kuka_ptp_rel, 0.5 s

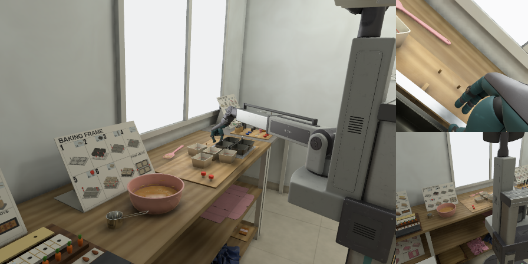R joints 23 89 283 21 -64 -43, 839 -256 47, -9 -3 -100, 96 26 -10, 26, tips 15 27 122, 24 68 123, 6 67 123, -9 32 78, -19 32 70. Torso joints 596. Base. Camera -259 1168 570, 65 -72 -25, -74 -68 4

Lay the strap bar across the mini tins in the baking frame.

PTP_REL {A1 -0.10, A2 -1.23, A3 2.0, A4 0.26, A5 1.42, A6 -0.23}
GRIP(25.9)
